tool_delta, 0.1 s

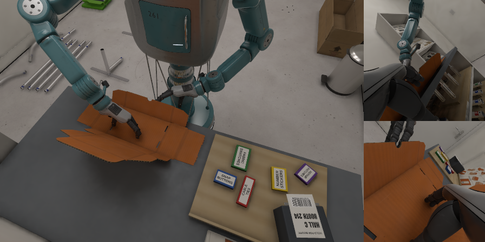R -247 725 418, -4 99 -14, 92 -2 -39, 96, tips 15 -12 123, 21 106 124, 2 108 125. L -76 733 548, -56 81 -16, 78 58 21, 96, tips 15 12 123, 21 -106 124, 4 -104 126. Base. Camera 1499, -2 85 53, 100 3 0

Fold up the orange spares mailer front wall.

R506497509501502499493t501502501i500500500m505497501 L494483489488494491500t500500500i500500500m498494498 B500500500
